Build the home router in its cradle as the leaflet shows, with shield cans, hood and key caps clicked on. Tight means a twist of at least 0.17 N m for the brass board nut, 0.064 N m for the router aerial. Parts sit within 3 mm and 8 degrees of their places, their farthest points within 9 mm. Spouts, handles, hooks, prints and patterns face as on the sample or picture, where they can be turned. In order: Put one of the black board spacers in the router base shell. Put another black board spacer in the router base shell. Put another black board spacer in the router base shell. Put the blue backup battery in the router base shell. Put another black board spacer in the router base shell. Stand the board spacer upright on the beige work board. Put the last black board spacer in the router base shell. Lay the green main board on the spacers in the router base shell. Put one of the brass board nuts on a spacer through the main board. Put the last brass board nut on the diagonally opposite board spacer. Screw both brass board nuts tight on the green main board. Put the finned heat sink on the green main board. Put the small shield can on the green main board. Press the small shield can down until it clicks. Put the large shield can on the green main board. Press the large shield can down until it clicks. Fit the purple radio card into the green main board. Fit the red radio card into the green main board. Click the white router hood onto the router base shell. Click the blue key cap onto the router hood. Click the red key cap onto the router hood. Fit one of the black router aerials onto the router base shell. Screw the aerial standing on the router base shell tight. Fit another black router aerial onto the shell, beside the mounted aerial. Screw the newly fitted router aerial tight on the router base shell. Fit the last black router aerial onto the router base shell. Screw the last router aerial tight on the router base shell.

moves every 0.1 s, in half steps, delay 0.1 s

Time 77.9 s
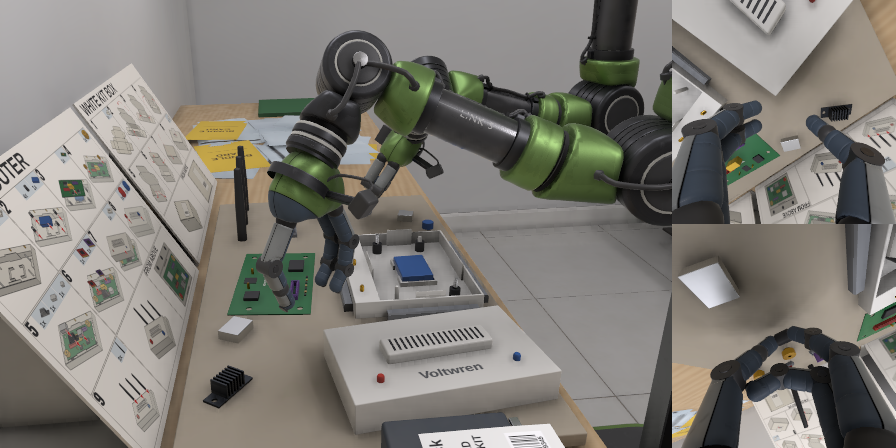C523 R510600508449586494470475408000t500485649i512512647m488478598e614562522 L490585404499600499433499426048t500533645i512468646m488468646e585554413

hold
hold
hold
R502502501
R502506501
R503508499
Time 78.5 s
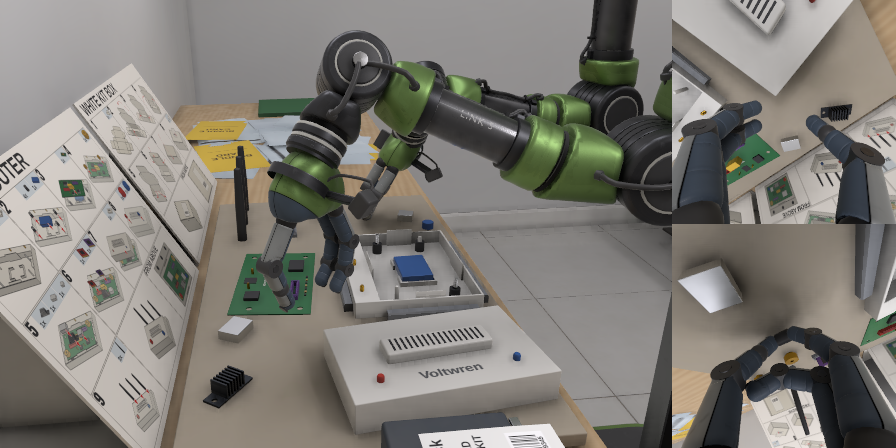C523 R510601508450586494469476408000t500485649i512512647m488478598e613562522 L490585404499600499433499426048t500533645i512468646m488468646e585554413

R503508499
R503506499501500498500
R502506501
R502498501500500500500
hold
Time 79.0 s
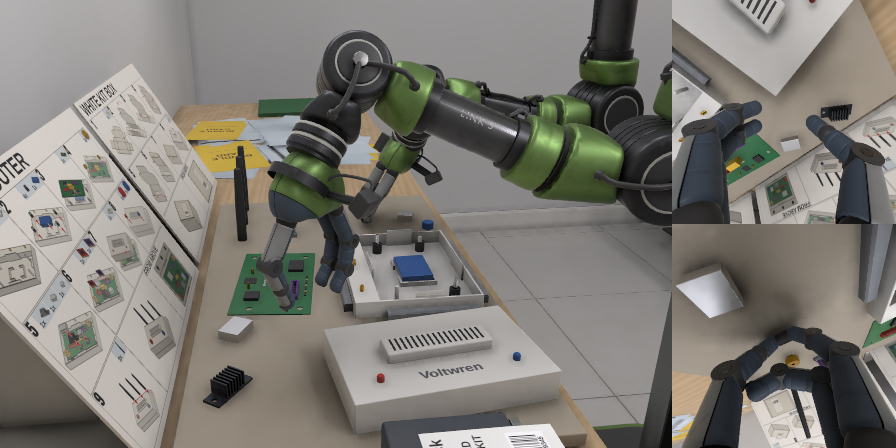C523 R510602508450587495469477408000t500486649i512512647m488478598e613562522 L490585404499600499433499426048t500533645i512468646m488468646e585554413

Rt500502500i500494498
hold
hold
Rt500503499
Rt500497499i500503499
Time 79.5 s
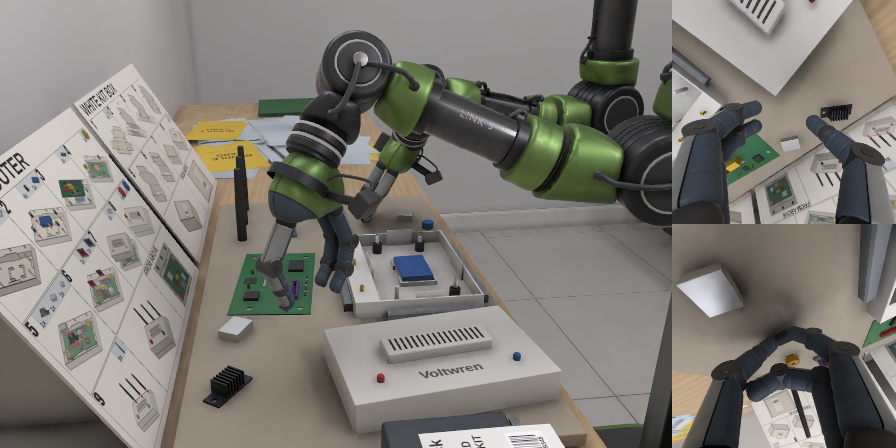C523 R510602508450586494469476408000t500485649i512512647m488478598e614562522 L490585404499600499433499426048t500533645i512468646m488468646e585554413

hold
Rt500497499
Rt500497499i500504500
Rt500495500i500505501
Rt500495500i500504501
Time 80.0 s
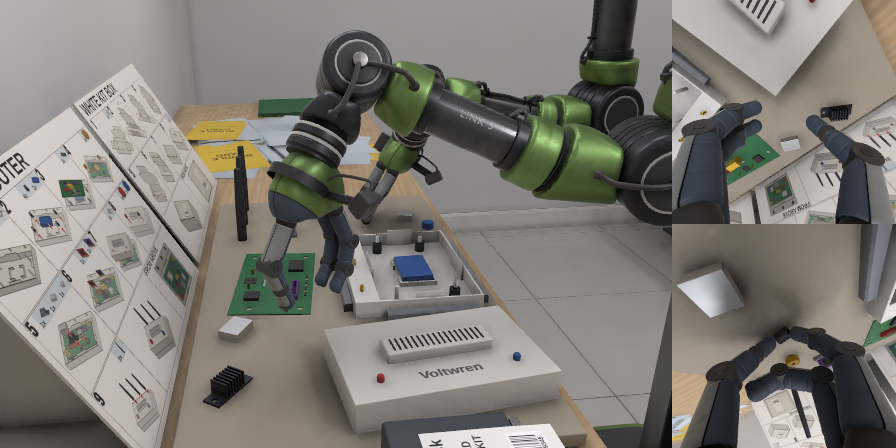C523 R510602508450586494469476408000t500481648i512516646m488478598e614562522 L490585404499600499433499426048t500533645i512468646m488468646e585554413

hold
R501500498t500496499
hold
Rt500496499
Rt500495500
Rt500494501
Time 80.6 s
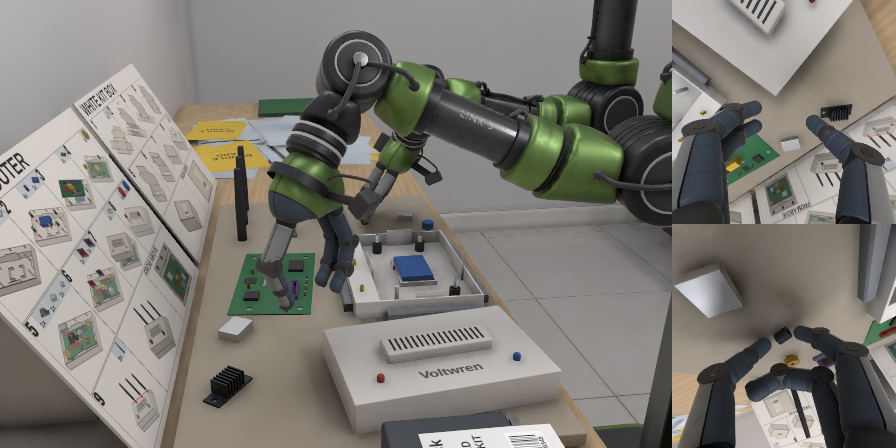C523 R510602508450586494469476408006t500475646i512519647m488478598e613562522 L490585404499600499433499426048t500533645i512468646m488468646e585554413

Rt500496502
Rt500500501
R502496501t500503501
R502490501t500503501
R502478501503498499500t500503501
R500466500508494497500t500501499
R501462498519486493500
